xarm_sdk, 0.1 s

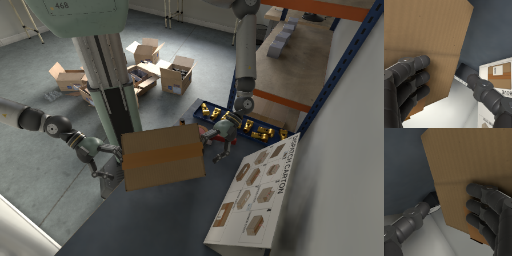R 462 -28 156, 58 61 -55, -33 79 52, 48, tips 0 -34 145, 23 32 146, 0 32 147, -23 32 146. L 512 308 157, 37 -75 -55, 55 65 -52, 50, tips 0 35 145, 23 -32 146, 0 -32 146, -23 -32 146. Base. Camera 914 64 776, -64 27 -72, 35 94 4
right.set_servo_cartesian([461.9, -28.5, 155.7, 136.7, 41.0, 171.3])
right.set_gripper_position(326)
right.move_thumb(0.0, -34.2, 144.7)
right.move_index(23.0, 32.1, 146.5)
right.move_middle(0.0, 32.0, 146.5)
right.move_ring(-23.0, 32.0, 146.2)
left.set_servo_cartesian([511.7, 308.5, 157.4, -136.7, 41.0, 171.5])
left.set_gripper_position(334)
left.move_thumb(0.0, 35.1, 145.1)
left.move_index(23.0, -31.8, 146.4)
left.move_middle(0.0, -32.2, 146.2)
left.move_ring(-23.0, -32.3, 146.5)
base.move(0.0, 0.0, 0.0)

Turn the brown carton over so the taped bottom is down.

right.set_servo_cartesian([458.4, -26.3, 152.8, 136.5, 27.5, 172.3])
right.set_gripper_position(361)
right.move_thumb(0.0, -34.6, 144.8)
right.move_index(23.0, 35.4, 146.8)
right.move_middle(0.0, 36.2, 147.3)
right.move_ring(-23.0, 37.4, 147.0)
left.set_servo_cartesian([503.0, 306.2, 153.4, -137.1, 27.4, 171.8])
left.set_gripper_position(360)
left.move_thumb(0.0, 34.8, 145.1)
left.move_index(23.0, -36.5, 147.0)
left.move_middle(0.0, -35.7, 146.6)
left.move_ring(-23.0, -35.2, 147.5)
base.move(0.1, 0.1, 0.0)
